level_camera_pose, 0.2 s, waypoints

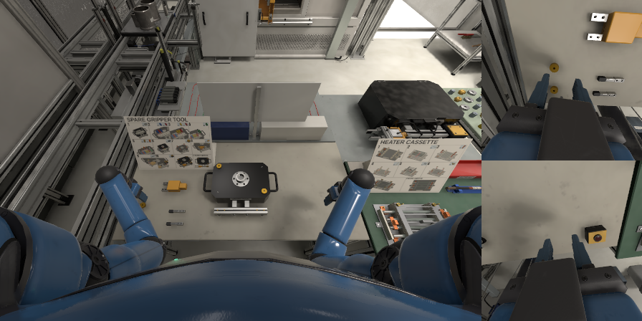R 400 775 270, -1 100 0, 100 1 1, 40. L -469 804 300, 0 100 0, 99 0 -13, 48. Base. Head 0 58. Camera 906, 0 85 53, 100 0 0
R600694317499600500600501501040 L383701325500600500599500487048 B500500500 E500500

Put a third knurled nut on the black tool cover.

R600694318500600500600500500040 L378713323500600500600500502048 E503503
